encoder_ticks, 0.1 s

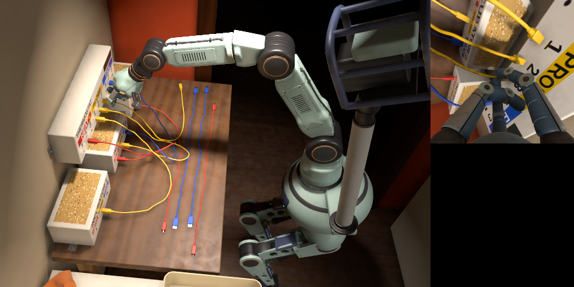R joints 5 18 76 3 38 -4, 665 -45 198, 60 -2 -80, 80 -3 60, 19, tips 0 28 101, 8 -8 143, -9 -8 143. Torso joints 148. Base. Camera 346 938 1129, -2 -67 -74, -100 -5 7
2100,2249,2915,2085,2484,2002,19,0,28,101,8,-8,143,-9,-8,143,148,0,0,2048

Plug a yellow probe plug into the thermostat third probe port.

2099,2268,2893,2087,2473,2000,21,0,28,102,10,14,147,-5,11,148,148,0,0,2048
